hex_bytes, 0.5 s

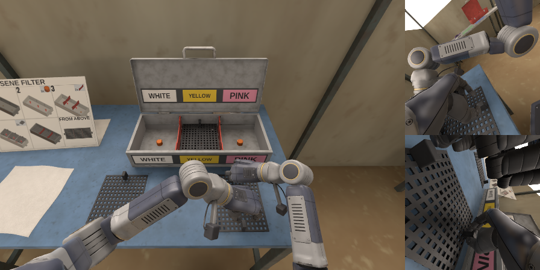R 127 589 374, -6 81 59, -100 -5 -4, 6, tips 15 36 124, 22 57 126, 7 57 125, -10 43 56, -22 41 51. L 127 549 197, 15 99 -5, -99 15 -3, 14, tips 15 -26 124, 16 -68 125, 6 -44 74, -10 -40 66, -22 -39 60. Base. Head 0 45. Camera 616, 0 71 70, 100 0 0

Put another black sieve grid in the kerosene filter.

8007FB801800800800FFF8008008008008008007FF7F17F28008008008008008007D481E9A1800800800DAA800800800800800800800800800800800800800800800800800800800800
